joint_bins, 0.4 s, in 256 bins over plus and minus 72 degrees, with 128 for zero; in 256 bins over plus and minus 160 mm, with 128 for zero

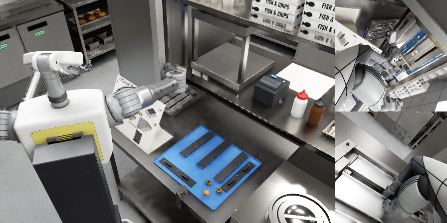R joints 50 56 -61 47 111 -44 -48, 717 -534 896, -4 -1 -100, 85 52 -4, 2, tips 16 36 133, 25 54 136, 6 54 133, -11 46 60. L joints 47 17 -13 80 110 -69 119, 701 -57 1255, -7 -78 63, 2 63 78, 50, tips 13 -17 134, 26 -84 135, 7 -84 135, -11 -44 71. Torso joints 867. Base. Camera -872 -223 2113, 75 -14 -65, -22 -97 -5

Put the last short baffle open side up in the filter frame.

128 130 127 132 127 128 131 8 129 129 129 128 128 129 128 128 128 128 128 128 128 128 128 128 128 128 128 124 128 128 128 128 128 128 128 128 128 128 128 128 128 128 128 128
